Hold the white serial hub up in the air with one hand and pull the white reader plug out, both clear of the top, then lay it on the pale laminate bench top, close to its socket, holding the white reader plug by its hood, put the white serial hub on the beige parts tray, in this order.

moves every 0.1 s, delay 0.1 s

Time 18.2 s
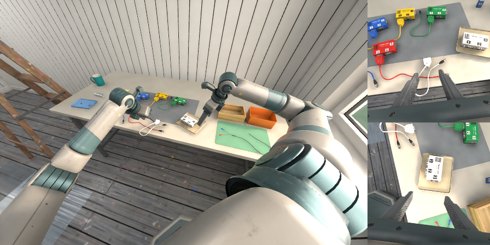C545 R532630381477595519564500577089e624586337 L452633386514587548596501471056e401604285

done
